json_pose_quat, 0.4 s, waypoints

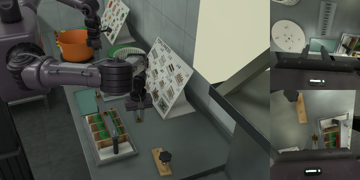R 460 -188 175, 1 0 -100, -99 15 -1, 17. L 409 320 231, 0 0 -100, 0 -100 0, 40. Base. Camera 124 -1076 1008, 28 77 -58, 94 -35 -2
{"right": {"position": [0.460, -0.188, 0.175], "rotation": [0.003, -0.650, 0.760, -0.003], "gripper": 0.017}, "left": {"position": [0.409, 0.320, 0.231], "rotation": [0.000, 1.000, -0.001, 0.000], "gripper": 0.040}, "base": [0.000, 0.000, 0.000]}

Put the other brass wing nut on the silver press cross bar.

{"right": {"position": [0.363, -0.199, 0.197], "rotation": [0.000, -0.695, 0.719, -0.001], "gripper": 0.007}, "left": {"position": [0.409, 0.320, 0.232]}}
